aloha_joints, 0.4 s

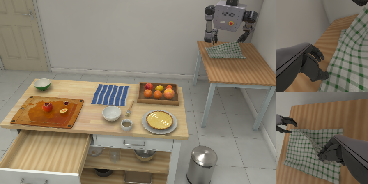R joints 48 -6 34 25 -100 3, 510 -113 159, -83 28 -47, 55 36 -75, 0, tips 14 47 124, 21 54 127, 5 47 124, -12 43 56, -28 40 50. L joints 0 -7 94 10 -57 -14, 481 173 79, 1 -15 -99, -98 20 -4, 44, tips 15 -17 125, 23 -76 125, 5 -77 125, -11 -40 66, -27 -38 60. Torso joints 574. Base. Camera -2738 -407 1452, 71 39 -58, 49 -87 2
[-0.003, -0.128, 1.633, 0.167, -0.987, -0.243, 0.46, 0.015, -0.017, 0.125, 0.023, -0.076, 0.125, 0.005, -0.077, 0.125, -0.011, -0.040, 0.066, -0.027, -0.038, 0.060, 0.834, -0.096, 0.585, 0.428, -1.743, 0.048, 0.00, 0.014, 0.047, 0.124, 0.021, 0.054, 0.127, 0.005, 0.047, 0.124, -0.012, 0.043, 0.056, -0.028, 0.040, 0.050, 0.574, 0.000, 0.000, 0.000]

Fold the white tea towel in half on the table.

[-0.003, -0.129, 1.634, 0.167, -0.987, -0.243, 0.46, 0.015, -0.018, 0.125, 0.023, -0.077, 0.125, 0.005, -0.076, 0.125, -0.012, -0.040, 0.066, -0.027, -0.037, 0.059, 0.842, -0.094, 0.571, 0.437, -1.756, 0.054, 0.00, 0.018, 0.070, 0.115, 0.020, 0.038, 0.121, 0.005, 0.040, 0.120, -0.012, 0.043, 0.056, -0.027, 0.040, 0.051, 0.574, 0.000, 0.000, 0.000]
